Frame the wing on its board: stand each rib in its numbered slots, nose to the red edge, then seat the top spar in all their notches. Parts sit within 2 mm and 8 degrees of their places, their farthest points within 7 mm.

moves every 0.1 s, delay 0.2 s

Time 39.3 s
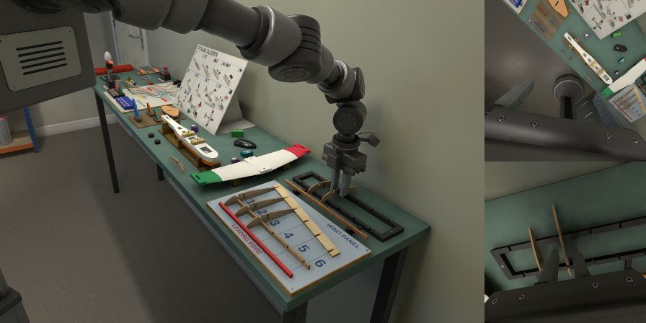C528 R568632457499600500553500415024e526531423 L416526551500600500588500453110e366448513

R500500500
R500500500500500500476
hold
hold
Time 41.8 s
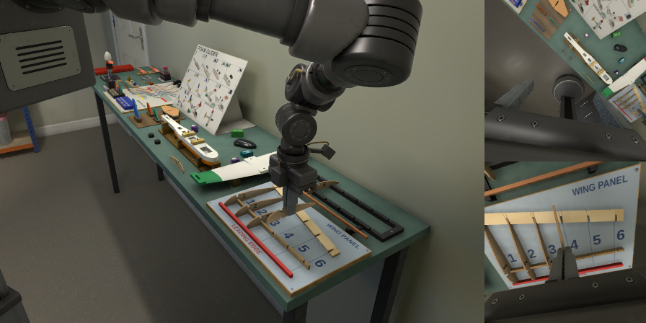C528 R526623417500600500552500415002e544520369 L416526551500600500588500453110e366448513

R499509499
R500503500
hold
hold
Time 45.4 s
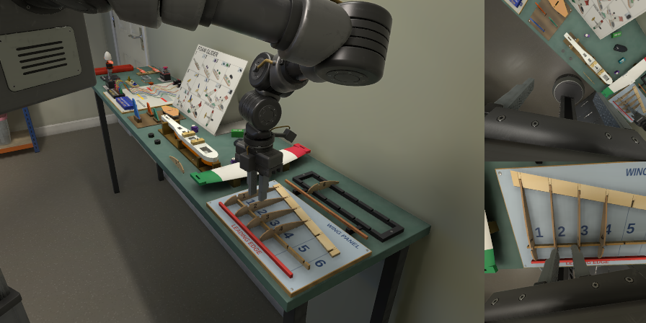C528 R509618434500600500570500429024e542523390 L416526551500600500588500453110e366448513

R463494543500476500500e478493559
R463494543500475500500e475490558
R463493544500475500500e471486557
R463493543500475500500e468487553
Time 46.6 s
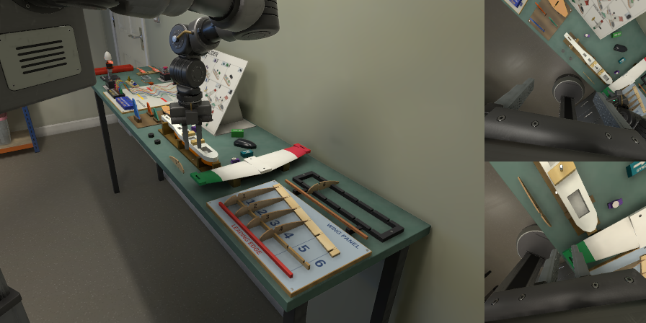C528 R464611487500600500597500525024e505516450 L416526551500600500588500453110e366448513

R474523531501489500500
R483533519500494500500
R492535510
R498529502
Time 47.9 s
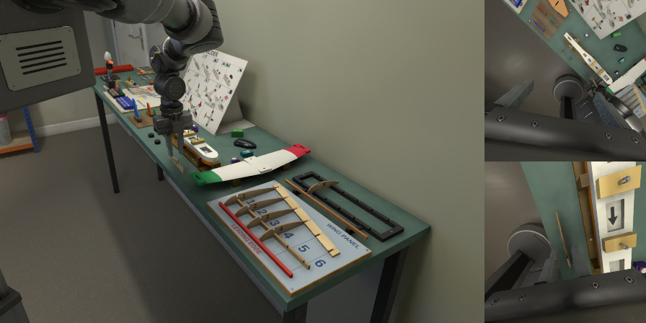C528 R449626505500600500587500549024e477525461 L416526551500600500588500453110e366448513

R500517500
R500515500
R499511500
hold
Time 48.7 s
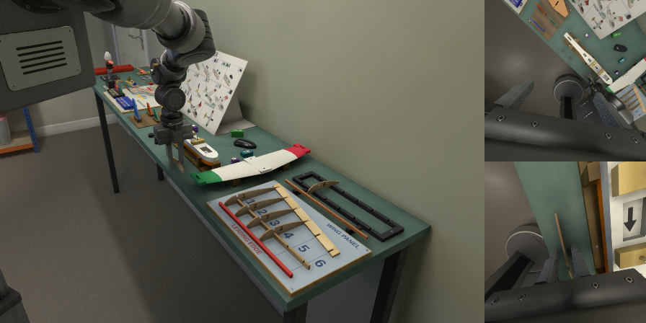C528 R449634505500600500587500549024e472531460 L416526551500600500588500453110e366448513

hold
hold
hold
hold
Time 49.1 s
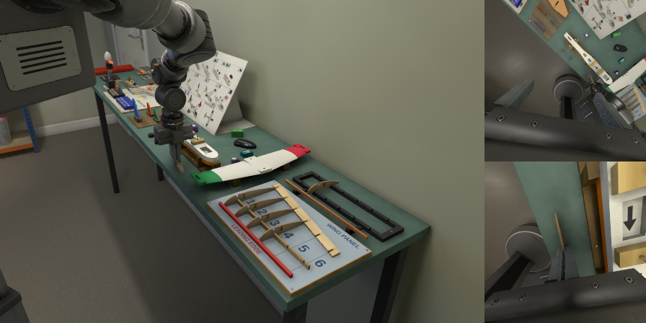C528 R449634504500600500587500549002e473531460 L416526551500600500588500453110e366448513

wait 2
R500491500
R500480500
R501465500
R503455496
R510451488500501500500
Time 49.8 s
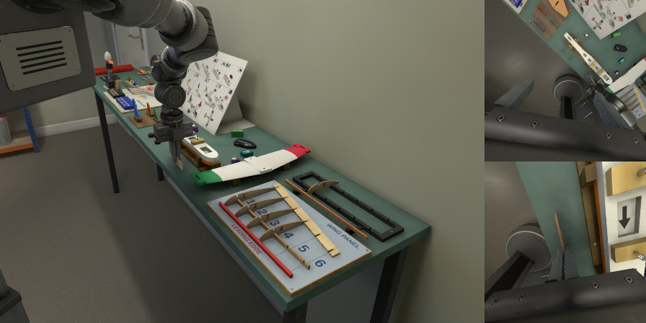C528 R449631505500600500587500549002e475529460 L416526551500600500588500453110e366448513

R518456478500502500500
R527471467500506501500e550481483
R534487459499511501500
R538499455499517500500
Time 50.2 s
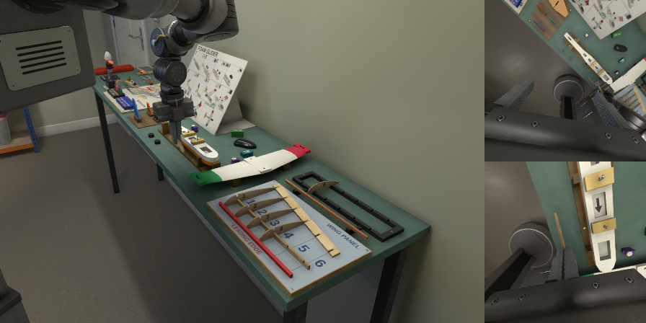C528 R453613500500600500588499548002e489518459 L416526551500600500588500453110e366448513

R538505455499521500500e544500470
R537507454500523500500e542498468
R536506454500523500500e541500464
R536506454499524500500e540505459
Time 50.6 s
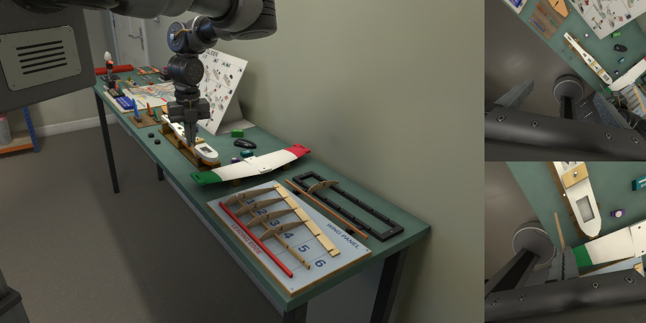C528 R467610483500600500596500529002e508516448 L417526551500600500588500453110e366448513

R538506454499524500500e538504456
R537506455499523500500e536502454
R537506454500523500500e533502451
R537506455500523500500e530503448
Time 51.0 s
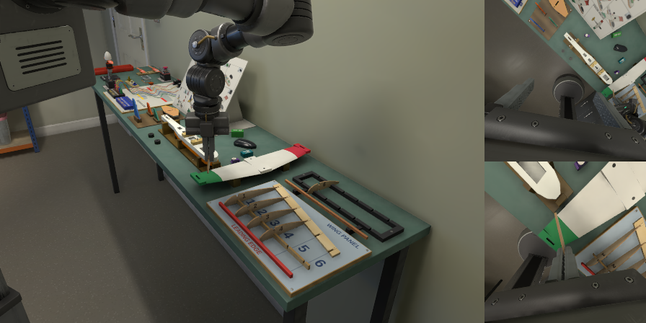C528 R483613463500600500600500492002e528517428 L416526551500600500588500453110e366448513

R537506455500523500500e527504444
R536506456500523500500e524503442
R536506456500523500500
R537506456500523500500
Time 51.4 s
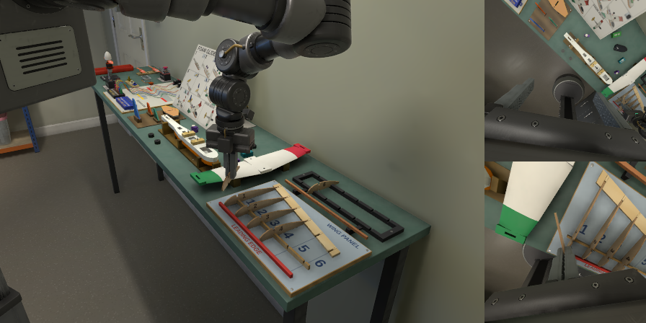C528 R496615447500600500593500464002e537518411 L416526551500600500588500453110e366448513

R537506454499523500500
R537506455500523500500
R536506455500523500500
R536505456500520500500
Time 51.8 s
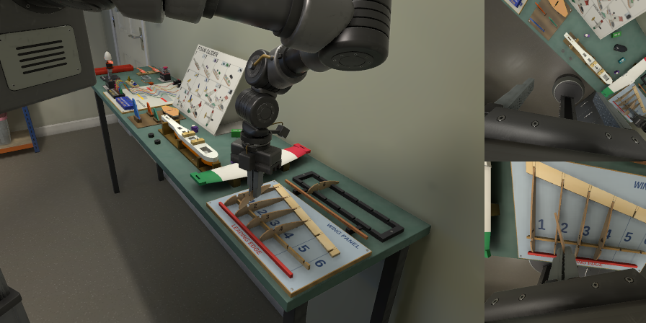C528 R511617429500600500577500436002e544517388 L417526551500600500588500453110e366448513

R535506457500516500500
R530512464500511500500e499492465
R522517474500506500500e498498480
R512518487e499502494
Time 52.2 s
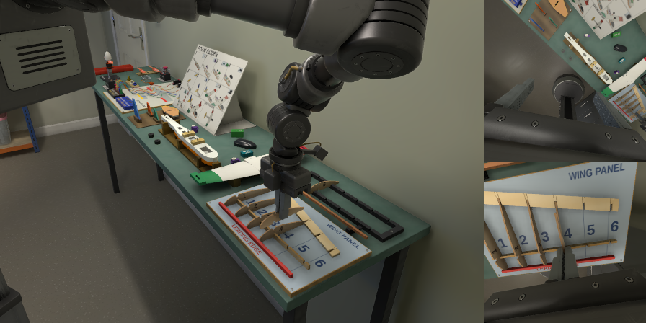C528 R526620411500600500557500417002e545514366 L416526551500600500588500453110e366448513

R505515494
R500509499
R499503500
hold
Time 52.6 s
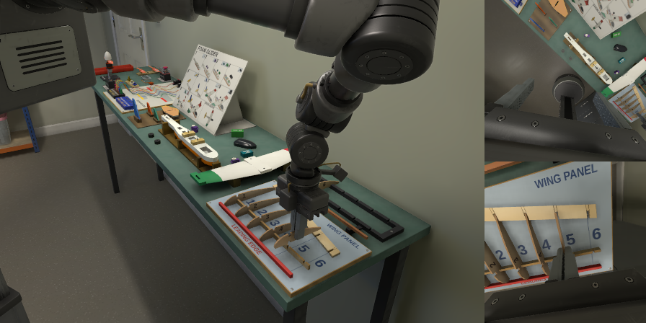C528 R532627404499600500552500415002e544514361 L417526551500600500588500453110e366448513

hold
hold
hold
R500501501
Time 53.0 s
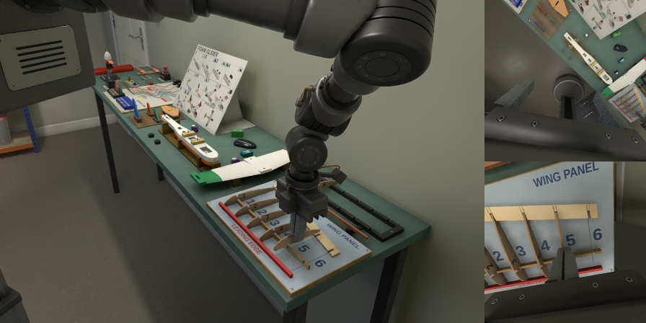C528 R531627404500600500552500415002e544514362 L416526551500600500588500453110e366448513

R500502501
R500504500
R500505500
R500506500
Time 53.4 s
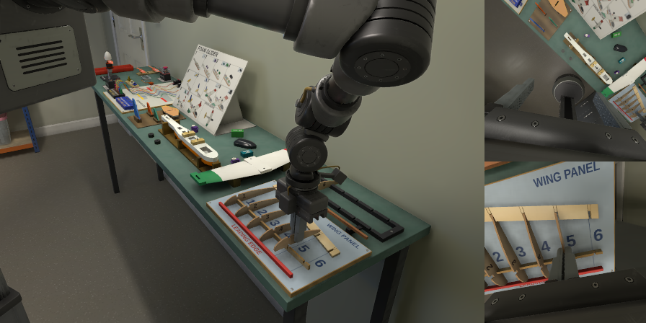C528 R532628404500600500552500415002e544515362 L416526551500600500588500453110e366448513

R499506500
R499506500
R500505500
R500503500
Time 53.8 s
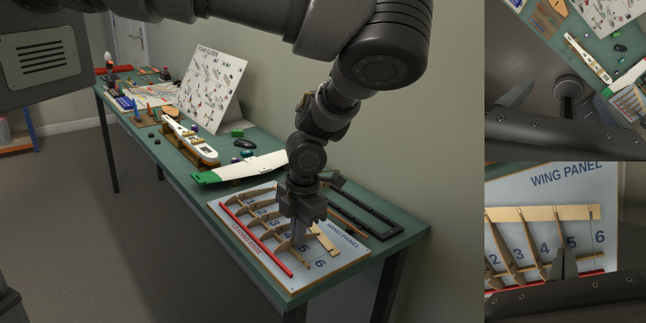C528 R532631404499600500552500415002e544516363 L417526551500600500588500453110e366448513

hold
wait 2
R500501500500500500522
R500500500
hold
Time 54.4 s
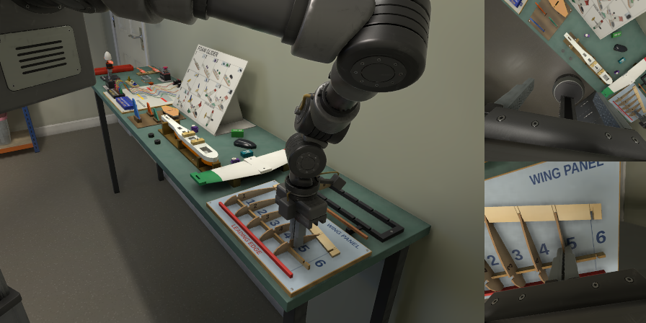C528 R532631404499600500552500415002e544517363 L416526551500600500588500453110e366448513

hold
hold
hold
hold
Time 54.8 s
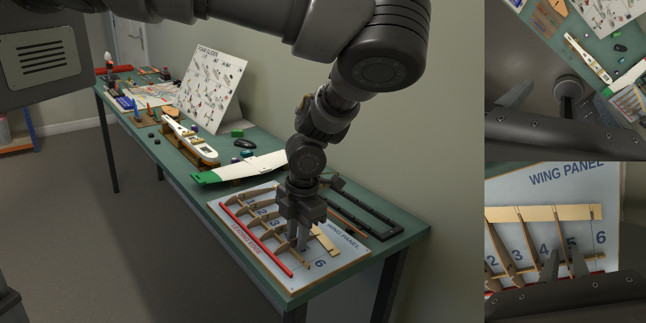C528 R532631404499600500552500415024e544517363 L416526551500600500588500453110e366448513

hold
R500491500
R501482501
R504475508
R508475518
R514483532
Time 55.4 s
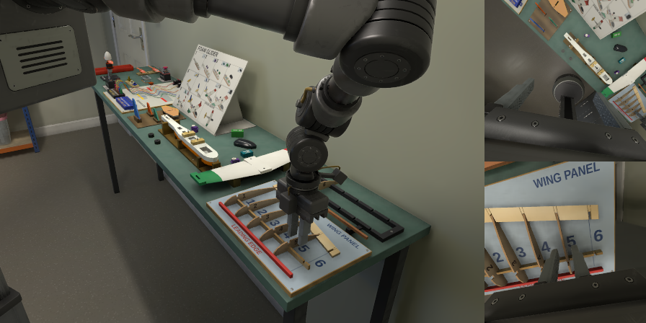C528 R532625405500600500552500415024e544514362 L417526551500600500588500453110e366448513

R519493544
R523499551e501505544
R524500553e499504547
R523500552e497503549
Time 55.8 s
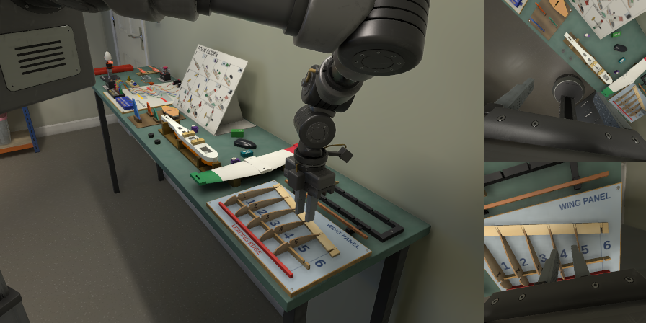C528 R538621418499600500552500415024e545514368 L416526551500600500588500453110e366448513

R522499551e494505549
R523499551
R523500552
R523500552
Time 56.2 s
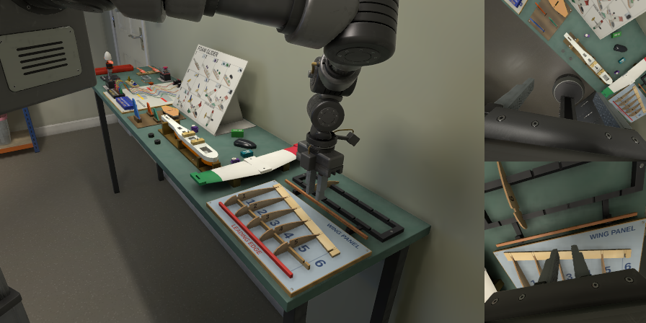C528 R548621439499600499552500415024e544515388 L417526551500600500588500453110e366448513

R522500550
R520502543
R516504535
R511508522
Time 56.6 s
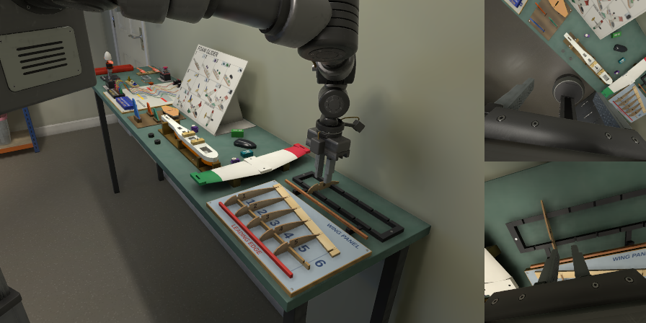C528 R557621459499600499552500415024e537519409 L417526551500600500588500453110e366448513

R506510510
R503508502
hold
hold
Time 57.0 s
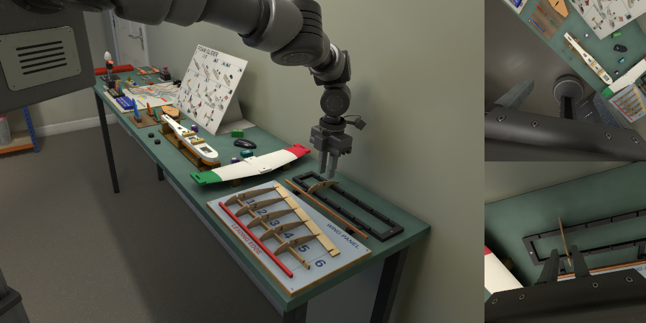C528 R560624468499600500552500415024e527524426 L416526551500600500588500453110e366448513

hold
hold
R499504500
R499510500501500499500
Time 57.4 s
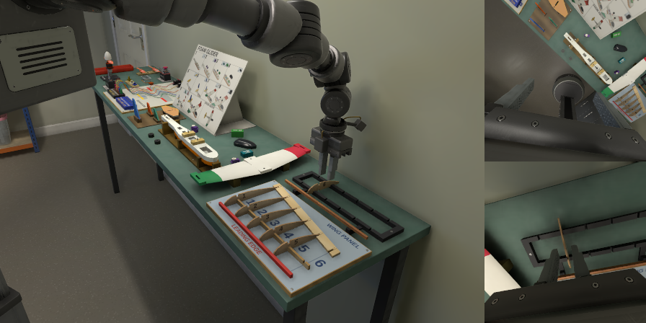C528 R561625467499600500552500415024e526525426 L417526551500600500588500453110e366448513

R499516500
R500518500
R500515500
R500510501
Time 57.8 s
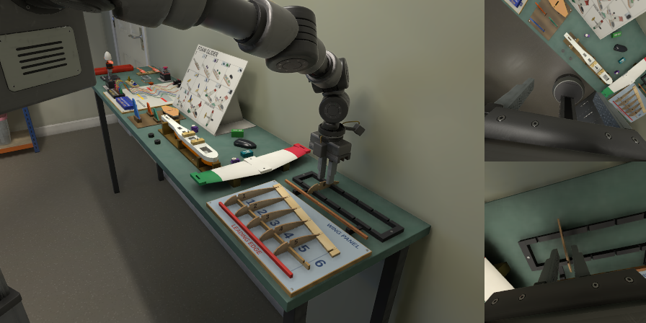C528 R560629467500600500552500415024e524527427 L416526551500600500588500453110e366448513

hold
hold
hold
R501500499500500500476
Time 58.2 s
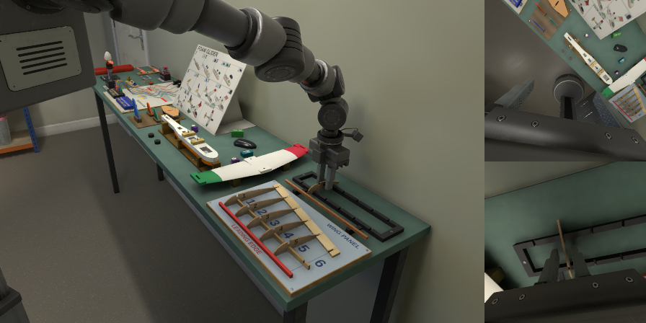C528 R560633468500600500552500415024e519533431 L416526551500600500588500453110e366448513

hold
hold
hold
hold
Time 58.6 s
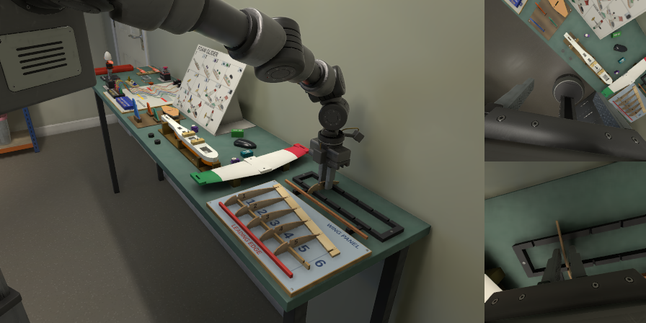C528 R561633467500600500552500415009e519533431 L417526551500600500588500453110e366448513

hold
hold
hold
hold
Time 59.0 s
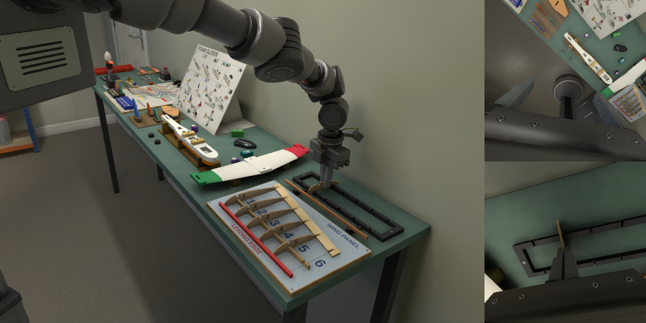C528 R560633467500600500552500415002e519533431 L416526551500600500588500453110e366448513

R499491500
R499482499
R499473493e535471471
R496471484e538469461
R491477469
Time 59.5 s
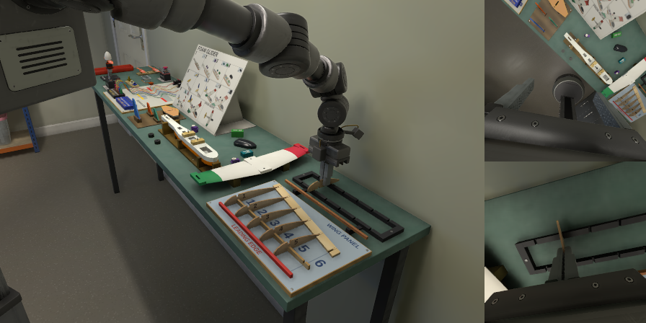C528 R560629467501600500552500415002e526526425 L416526551500600500588500453110e366448513

R486487455
R484496447
R483499445
R483501444e515492444
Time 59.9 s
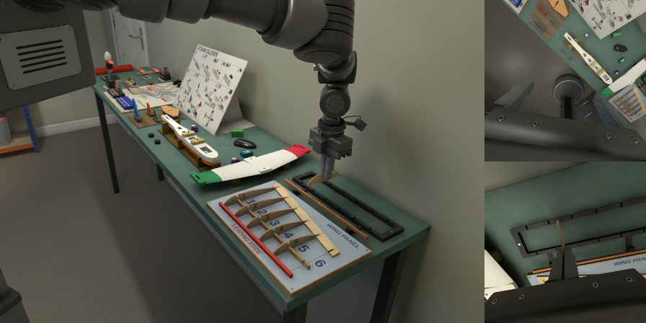C528 R557621456501600500552500415002e538519408 L416526551500600500588500453110e366448513

R483501445
R483500444
R483500444
R483500444
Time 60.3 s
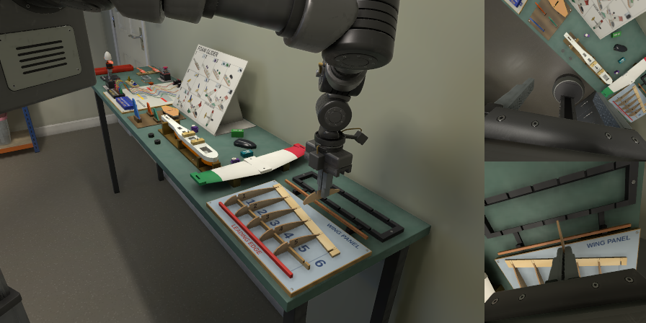C528 R551621434501600500552500415002e544516385 L417526551500600500588500453110e366448513

R484500445
R484500445
R485501448
R487508457
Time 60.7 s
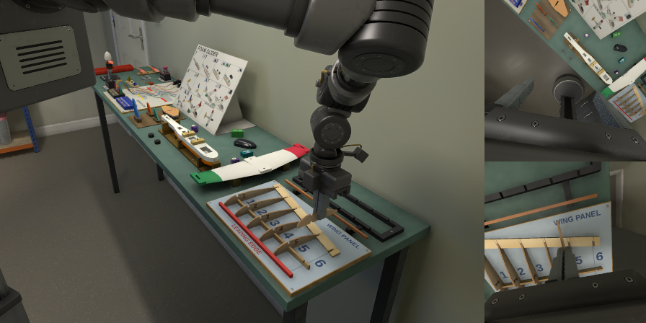C528 R544621409500600500552500415002e544512359 L416526551500600500588500453110e366448513

R490515468
R494517483
R499514494
R500509499
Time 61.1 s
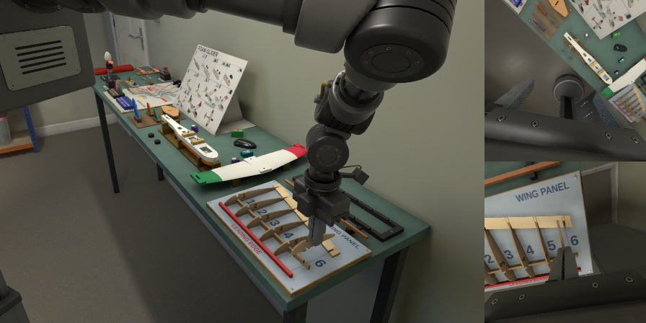C528 R539624394500600500552500415002e543511350 L416526551500600500588500453110e366448513

hold
hold
hold
hold
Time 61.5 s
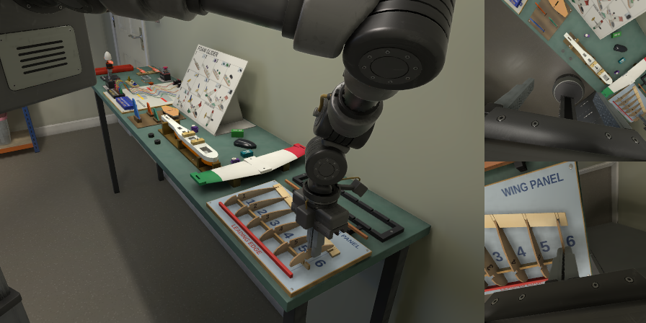C528 R539628393500600500552500415002e543512351 L417526551500600500588500453110e366448513

hold
R500501501
R500502501
R500504500e501501505
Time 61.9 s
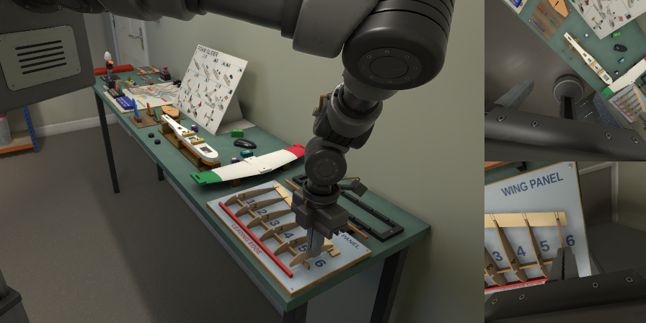C528 R539628392500600500552500415002e543512351 L416526551500600500588500453110e366448513

R500505499e501501505
R500505500
R500505500
R500506500
